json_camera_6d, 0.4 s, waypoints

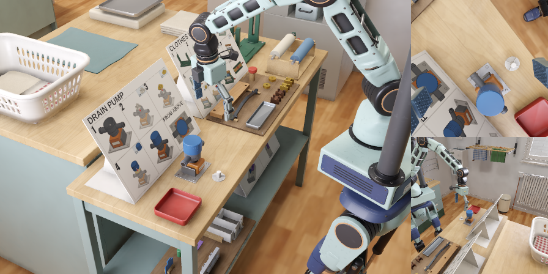R 25 -90 1516, 10 74 67, 61 49 -63, 138. Camera 1051, 0 -80 -60
{"arm": {"position": [0.025, -0.090, 1.516], "rotation": [0.787, -0.471, 0.398, 0.608, 0.486, -0.627], "gripper": 0.138}}

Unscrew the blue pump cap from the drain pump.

{"arm": {"position": [-0.008, -0.060, 1.513], "rotation": [0.985, -0.145, 0.097, 0.166, 0.617, -0.769], "gripper": 0.138}}
